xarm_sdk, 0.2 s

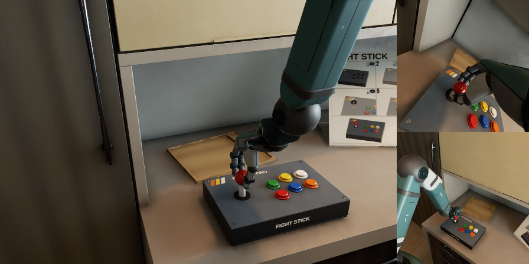R 549 -96 105, 13 9 -99, 92 -38 9, 33, tips 16 22 125, 24 69 126, 7 70 125. Camera 78 362 519, 73 -53 -42, -60 -80 -4
arm.set_servo_cartesian([548.8, -95.7, 105.1, 175.0, -7.6, 68.0])
arm.set_gripper_position(289)
arm.move_thumb(15.9, 22.0, 124.5)
arm.move_index(24.4, 69.1, 125.6)
arm.move_middle(6.6, 70.1, 125.3)

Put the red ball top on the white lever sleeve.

arm.set_servo_cartesian([549.4, -94.4, 105.2, 179.1, 4.6, 83.6])
arm.set_gripper_position(444)
arm.move_thumb(14.9, 13.5, 124.6)
arm.move_index(24.4, 79.7, 125.6)
arm.move_middle(6.6, 78.4, 125.2)
